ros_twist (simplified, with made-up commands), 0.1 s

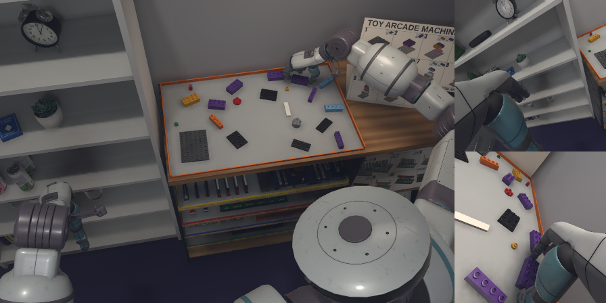R 867 -431 27, 14 -11 -98, 70 72 2, 44, tips 21 14 153, 21 102 154, 8 54 93. L 560 473 275, 0 0 -100, -100 0 0, 119, tips 21 14 152, 30 -130 154, 6 -130 154. Camera 28 340 1183, 49 -26 -83, -47 -88 0

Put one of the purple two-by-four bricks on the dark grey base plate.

right_twist: {linear: {x: 0.000, y: -0.001, z: 0.000}, angular: {x: 0.00, y: 0.00, z: 0.00}}
right_gripper: {position: 0.044}
right_thumb: {thumb_x: 0.000, thumb_y: 0.000, thumb_z: 0.000}
right_index: {index_x: 0.000, index_y: 0.000, index_z: 0.000}
right_middle: {middle_x: 0.000, middle_y: 0.000, middle_z: 0.000}
left_twist: {linear: {x: 0.001, y: -0.001, z: 0.000}, angular: {x: 0.00, y: 0.00, z: 0.00}}
left_gripper: {position: 0.119}
left_thumb: {thumb_x: 0.000, thumb_y: 0.000, thumb_z: 0.000}
left_index: {index_x: 0.000, index_y: 0.000, index_z: 0.000}
left_middle: {middle_x: 0.000, middle_y: 0.000, middle_z: 0.000}
